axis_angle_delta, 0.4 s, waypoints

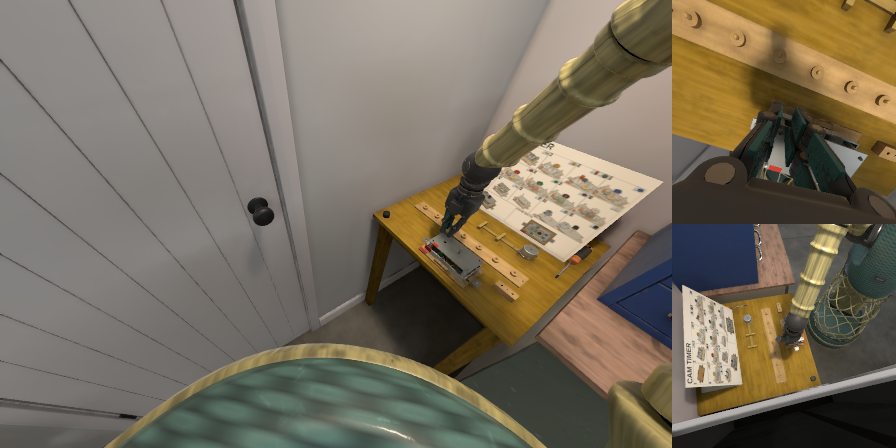R 697 -270 873, 1 -2 -100, -70 -72 1, 15. Camera 130 14 1414, 69 12 -72, 17 -98 0

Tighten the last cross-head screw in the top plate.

position: 0.3 1.2 -0.1; rotation: 0.00 0.00 1.00 53.0
